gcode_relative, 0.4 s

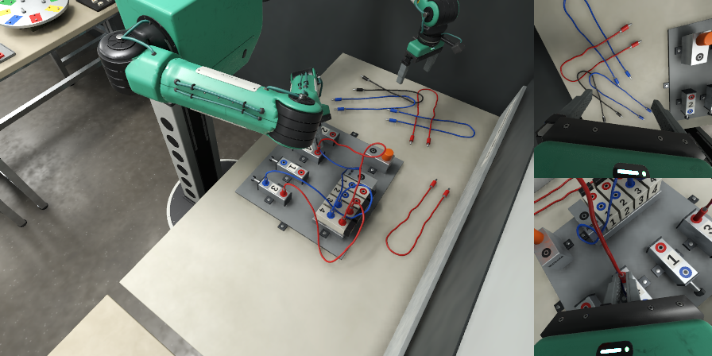R 413 96 73, 50 -27 -82, -50 -87 -1, 12. L 556 431 210, -1 0 -100, -39 -92 1, 110. Base. Camera 725 -598 956, -34 46 -82, 81 59 -1

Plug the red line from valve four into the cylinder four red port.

T1 G91 G1 X-0.2 Y-0.1 Z-12.1 A0.0 B0.0 C0.0 S0.0
